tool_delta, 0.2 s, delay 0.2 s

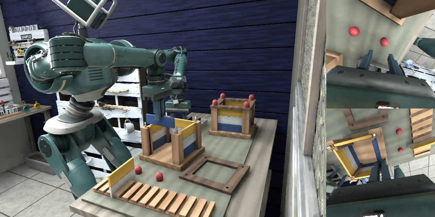R -29 258 819, 1 100 0, -58 0 -82, 7. L 54 386 1072, 0 100 0, -93 0 37, 43. Base. Camera 451, -2 27 96, 100 6 0

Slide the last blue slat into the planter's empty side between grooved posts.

R500500522500500500493 L500500500 B500500500
